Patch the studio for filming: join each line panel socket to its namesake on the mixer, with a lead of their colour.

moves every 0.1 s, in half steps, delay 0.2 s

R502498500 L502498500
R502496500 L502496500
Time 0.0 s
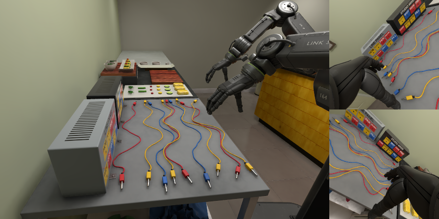C526 R572566473500600500400500500080t513490603i518589604m503590605r489590602l476588586e654485504 L550559374500600500600500500080t513510603i518411604m503410605r489410602l476412586e612506307

R502486500e496488499 L502486500e498488500
R503472497e496472499 L503472497e498474500
R503454497e496456499 L503456497e498458500
R503442497e498446499 L503442497e500448500
R504432499e501442498 L504432499e500442502
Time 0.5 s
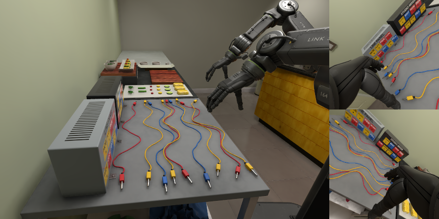C526 R572563473500600500400500501080t513490603i518589604m503590605r489590602l476588586e655484504 L550556374500600500600500500080t513510603i518411604m503410605r489410602l476412586e612504308

R502432500e501442498 L502432500e500442502
R502436500e500444498 L502438500e500444502
R502444500e496446499 L502446500e499448502
R502448500e496446499 L501448498e498448500
R501448498e496446499 L501448498e498448500
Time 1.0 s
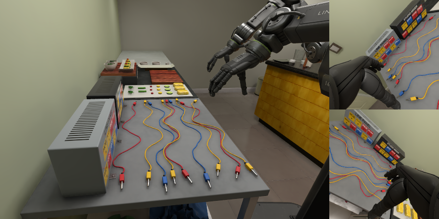C526 R572550473500600500400500500080t513490603i518589604m503590605r489590602l476588586e655472504 L550543374500600500600500500080t513510603i518411604m503410605r489410602l476412586e612492308

R503446497e496448499 L503446497e498448500
R503442497e498446499 L504444499e498448500
R504444499e496446499 L504444499e498448500
R502444500e496446499 L502444500e499446502
R502446500e496446499 L502446500e499446502
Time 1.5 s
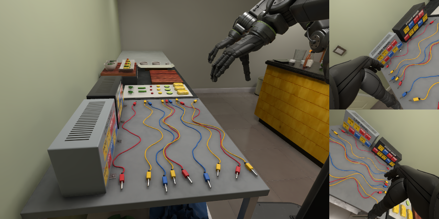C526 R572539473500600500400500500080t513490603i518589604m503590605r489590602l476588586e655461504 L550532374500600500600500500080t513510603i518411604m503410605r489410602l476412586e612481307

R502446500e496448499 L502448500e499448502
R501452498e494450499 L503454497e498452500
R503464497e490458500 L503464497e496458501
R503480497
hold
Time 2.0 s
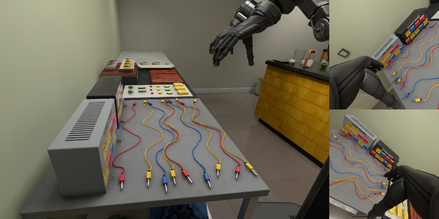C526 R572529473500600500400500500080t513490603i518589604m503590605r489590602l476588586e655450504 L550522374500600500600500500080t513510603i518411604m503410605r489410602l476412586e612470308

hold
hold
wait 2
B502499500
B507495502
B516488504
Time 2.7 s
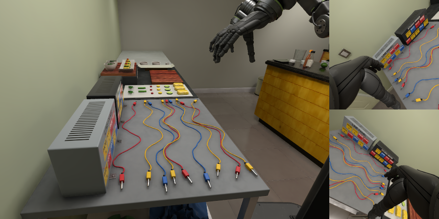C526 R572527473500600500400500500080t513490603i518589604m503590605r489590602l476588586e654447504 L550520374500600500600500500080t513510603i518411604m503410605r489410602l476412586e612467307

B525482506
B533476507
B539471508
B545467510
B550464511
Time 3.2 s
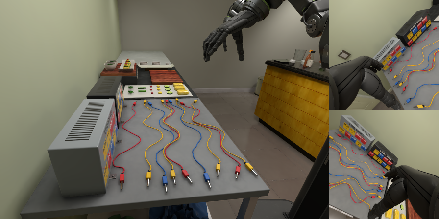C526 R562527477500600500400500499080t513490603i518589604m503590605r489590602l476588586e643447510 L542520377500600500600500501080t513510603i518411604m503410605r489410602l476412586e603467313

B553462512
B555460512
L502498500 B555460512
B555461512
B553462512
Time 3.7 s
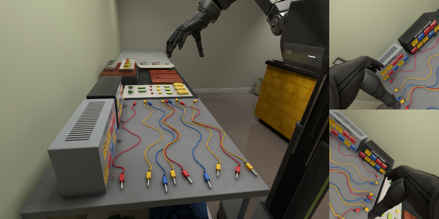C526 R532527492500600500400500495080t513490603i518589604m503590605r489590602l476588586e612447527 L515520391500600500600500505080t513510603i518411604m503410605r489410602l476412586e580467329

B549464511
B544468510
B538472508
B531477507
B523483505
